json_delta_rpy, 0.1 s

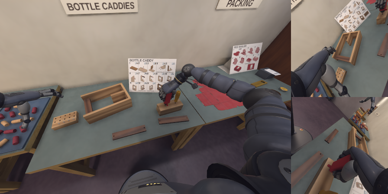R 532 -252 158, 3 -1 -100, -10 99 -1, 36, tips 16 18 124, 19 69 126, 4 69 126, -13 68 122, -27 85 110. L 464 364 292, 0 -4 -100, -89 47 -2, 96, tips 15 36 107, 21 -129 108, 4 -129 109, -13 -130 106, -31 -122 88. Base. Head -12 47. Camera 128 -16 653, 67 -14 -73, -21 -98 0

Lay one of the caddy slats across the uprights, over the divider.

{"right": {"position": {"x": 0.0, "y": 0.0, "z": 3.0}, "grip": 0.22}, "left": {"position": {"x": -0.3, "y": -6.4, "z": -4.5}, "rotation": {"roll": 0.0, "pitch": 0.0, "yaw": 1.0}, "middle": {"middle_x": 0.0, "middle_y": 0.9, "middle_z": 0.8}, "ring": {"ring_x": 0.1, "ring_y": 2.0, "ring_z": 1.7}}}
